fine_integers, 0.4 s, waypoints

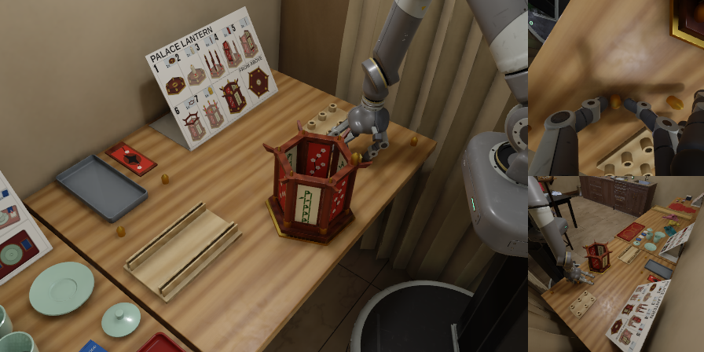R 360 -302 28, 4 1 -100, 98 18 4, 27, tips 0 -26 176, 30 125 157, 0 24 178, -30 120 161. Base. Camera 488 805 969, 10 -71 -69, -99 -15 2
35958,-30235,2788,19940,23953,467,2653,0,-2605,17567,3034,12455,15698,0,2378,17812,-3034,12048,16075,0,0,0

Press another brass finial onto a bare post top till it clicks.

35957,-30195,2862,19913,23951,472,1425,0,-2105,17566,3034,12450,15704,0,1696,17810,-3034,12440,15695,6,0,-2
